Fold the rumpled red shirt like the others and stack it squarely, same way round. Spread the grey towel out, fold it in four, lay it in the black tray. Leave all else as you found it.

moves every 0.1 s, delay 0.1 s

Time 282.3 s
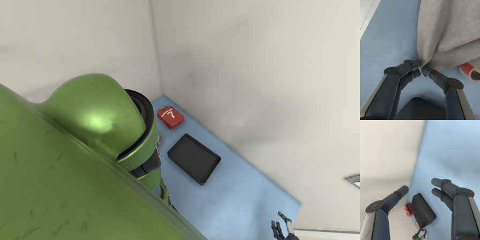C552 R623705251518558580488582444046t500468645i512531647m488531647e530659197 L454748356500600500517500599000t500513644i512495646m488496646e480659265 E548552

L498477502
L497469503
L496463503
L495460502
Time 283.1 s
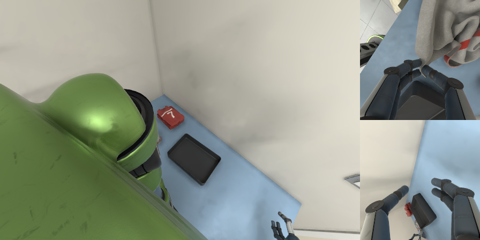C552 R623705251518558580488582444046t500468645i512531647m488531647e530659197 L452725358500600500517500599000t500512644i512495646m488496646e482659261 E548552

L495459502
L495462501
L496467501
L497474501
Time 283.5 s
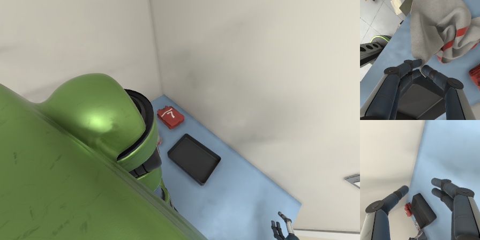C552 R623705251518558580488582444046t500468645i512531647m488531647e530659197 L450713358500600500517500599000t500512644i512495646m488496646e482659262 E548552

L497481500
L498488500
hold
hold
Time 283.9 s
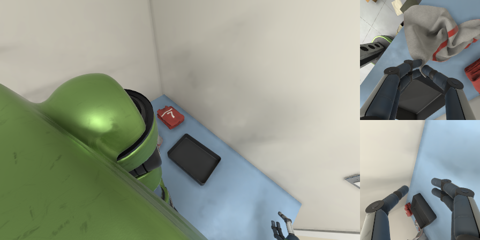C552 R623705251518558580488582444046t500468645i512531647m488531647e530659196 L450708359500600500517500599000t500512644i512495646m488496646e482659263 E548552

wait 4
L499499499
L500495500
L500490501501500501500
L500482503503501501500
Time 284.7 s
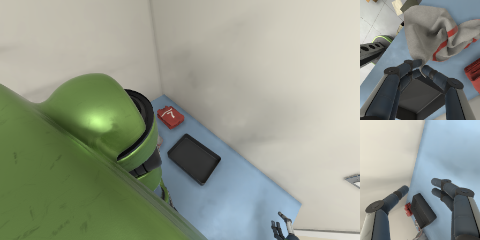C552 R623705251518558580488582444046t500468645i512531647m488531647e530659196 L450707359500600500517500599000t500512644i512495646m488496646e482659263 E548552

L500475505504502501500
L501468506504503501500
L501462507505503502500
L501458508505503502500
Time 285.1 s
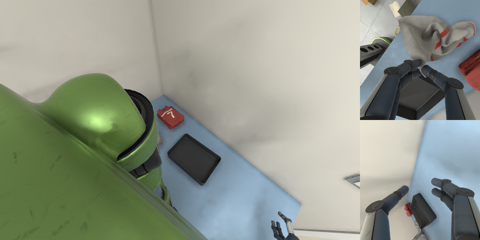C552 R623705251518558580488582444046t500468645i512531647m488531647e530659197 L450698361498600505519496598000t500513644i512495646m488496646e481659263 E548552

L501456509506503502500
L501455509506503502500
L502456509506503502500
L502460507505503501500
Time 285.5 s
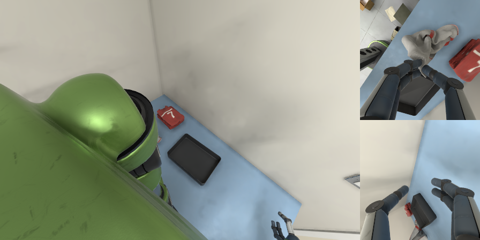C552 R623705251518558580488582444046t500468645i512531647m488531647e530659196 L450684364496599512523490597000t500513644i512496646m488497646e480660266 E548552

L501466506504502501500
L500473505504502501500
L500480503
L500487502
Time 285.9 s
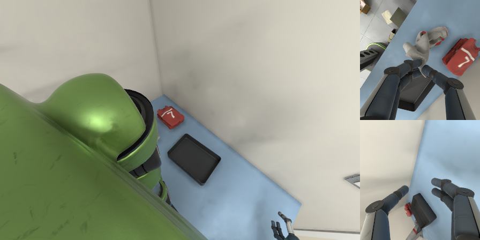C552 R623705251518558580488582444046t500468645i512531647m488531647e530659196 L451674366495599516525486596000t500513644i512496646m488497646e479660269 E548552

hold
hold
hold
hold
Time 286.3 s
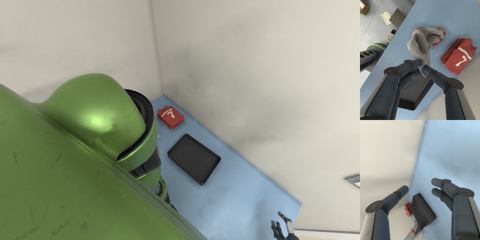C552 R623705251518558580488582444046t500468645i512531647m488531647e530659196 L451672367495599516525485596000t500513644i512496646m488497646e478660270 E548552

hold
hold
hold
hold
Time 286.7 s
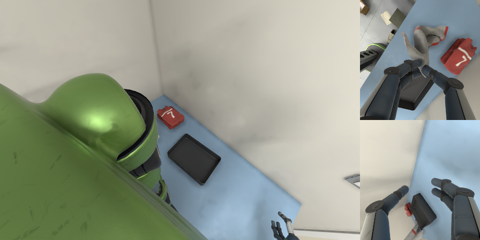C552 R623705251518558580488582444046t500468645i512531647m488531647e530659196 L451672367495599516525485596000t500513644i512496646m488497646e478660270 E548552

hold
hold
hold
hold
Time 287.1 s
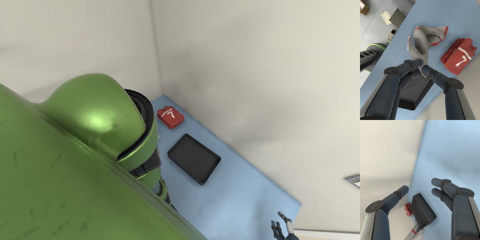C552 R623705251518558580488582444046t500468645i512531647m488531647e530659196 L451672367495599516525485596000t500513644i512496646m488497646e478660270 E548552

hold
B497494500
B492483500
B486468500
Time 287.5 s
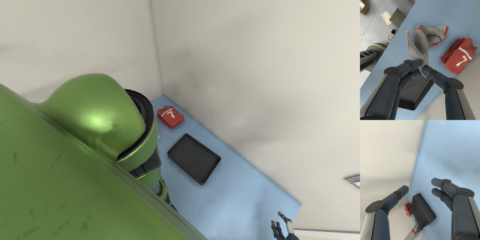C553 R624705250518558579488581443046t500468645i512531647m488531647e531658194 L451673366495599516525486596000t500513644i512496646m488497646e479660268 E548552

B481456500
B477447500
B475444500
B476446500
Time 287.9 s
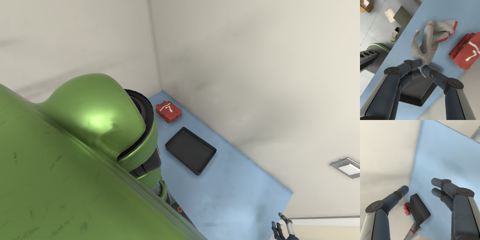C553 R624705250518558580488582444046t500468645i512531647m488531647e529659199 L451672365495599516525485596000t500513644i512496646m488497646e478660272 E548552

B479453500
B483463500
B489477500
hold
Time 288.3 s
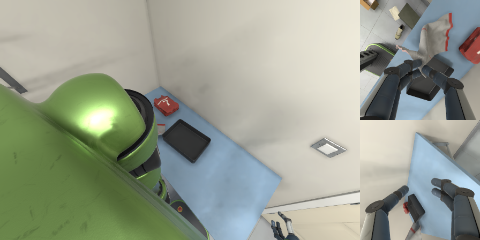C552 R623705253518557580488582444046t500468645i512531647m488531647e529659199 L450672368495598517525485596000t500513644i512496646m488497646e477660273 E548552

hold
hold
hold
hold
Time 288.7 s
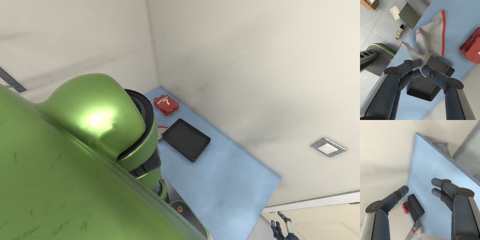C553 R623705251518558580488582443046t500468645i512531647m488531647e530658195 L451673366495599516525486596000t500513644i512496646m488497646e478660269 E548552

hold
hold
hold
hold
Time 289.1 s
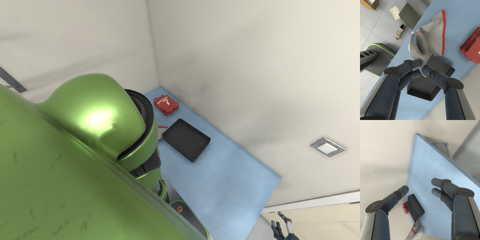C552 R623705252518558580488582444046t500468645i512531647m488531647e530659197 L451672367495599516525485596000t500513644i512496646m488497646e478660271 E548552

hold
hold
hold
hold
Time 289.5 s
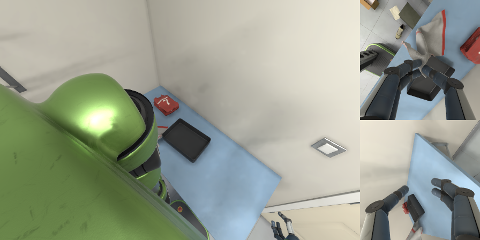C552 R623705251518558580488582444046t500468645i512531647m488531647e530659196 L451672366495599516525486596000t500513644i512496646m488497646e478660270 E548552

hold
hold
hold
hold
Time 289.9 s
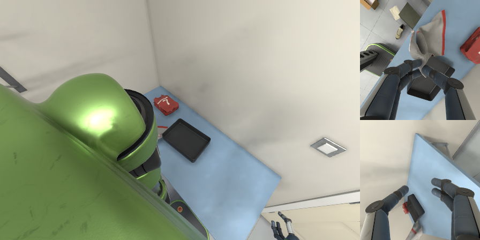C552 R623705251518558580488582444046t500468645i512531647m488531647e530659197 L451672367495599516525485596000t500513644i512496646m488497646e478660270 E548552

hold
hold
hold
hold
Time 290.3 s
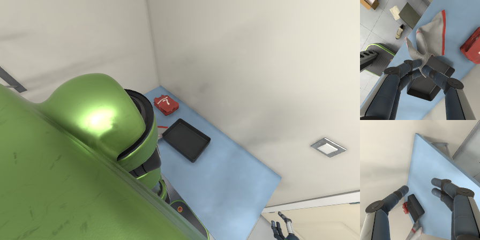C552 R623705251518558580488582444046t500468645i512531647m488531647e530659196 L451672367495599516525485596000t500513644i512496646m488497646e478660270 E548552

hold
hold
hold
hold
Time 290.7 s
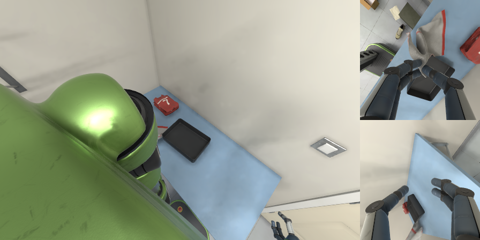C552 R623705251518558580488582444046t500468645i512531647m488531647e530659196 L451672367495599516525485596000t500513644i512496646m488497646e478660270 E548552

hold
hold
hold
hold
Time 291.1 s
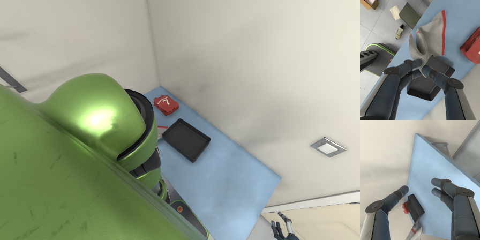C552 R623705251518558580488582444046t500468645i512531647m488531647e530659196 L451672367495599516525485596000t500513644i512496646m488497646e478660270 E548552

hold
hold
hold
hold
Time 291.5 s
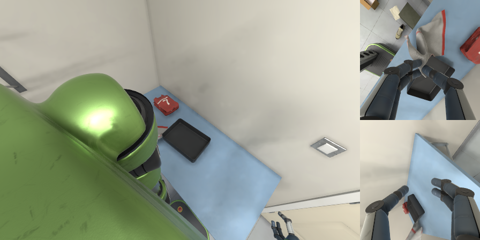C552 R623705251518558580488582444046t500468645i512531647m488531647e530659196 L451672367495599516525485596000t500513644i512496646m488497646e478660270 E548552

hold
hold
hold
hold
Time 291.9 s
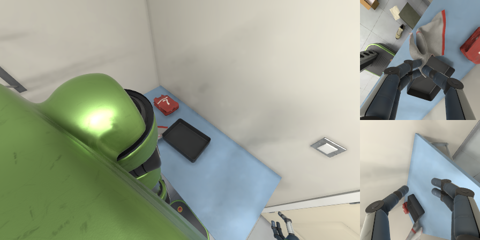C552 R623705251518558580488582444046t500468645i512531647m488531647e530659196 L451672367495599516525485596000t500513644i512496646m488497646e478660270 E548552

hold
hold
hold
hold
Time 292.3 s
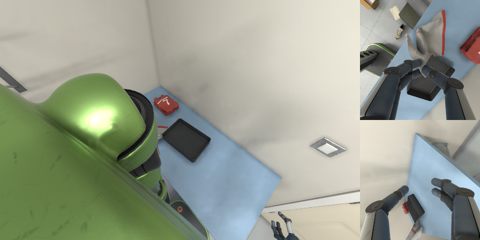C552 R623705251518558580488582444046t500468645i512531647m488531647e530659196 L451672367495599516525485596000t500513644i512496646m488497646e478660270 E548552

hold
hold
hold
hold
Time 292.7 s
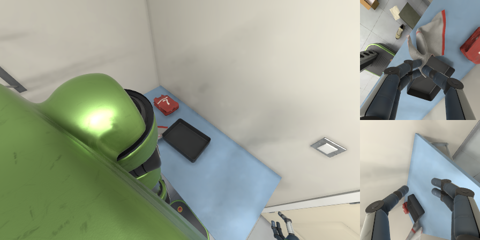C552 R623705251518558580488582444046t500468645i512531647m488531647e530659196 L451672367495599516525485596000t500513644i512496646m488497646e478660270 E548552

hold
hold
hold
hold
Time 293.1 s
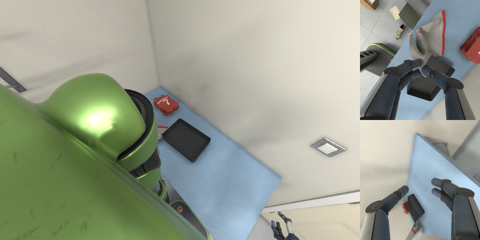C552 R623705251518558580488582444046t500468645i512531647m488531647e530659196 L451672367495599516525485596000t500513644i512496646m488497646e478660270 E548552

hold
hold
hold
hold
